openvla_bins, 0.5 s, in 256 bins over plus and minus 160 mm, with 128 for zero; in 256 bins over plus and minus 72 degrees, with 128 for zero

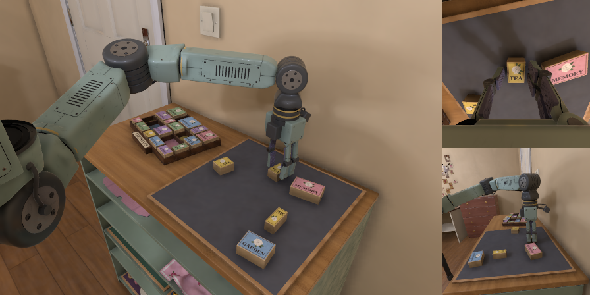R 154 48 767, 0 84 54, 59 43 -68, 45. Base. Camera 494, 0 -84 -53

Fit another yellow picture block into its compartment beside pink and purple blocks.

128 128 128 128 128 128 49 128 128 128
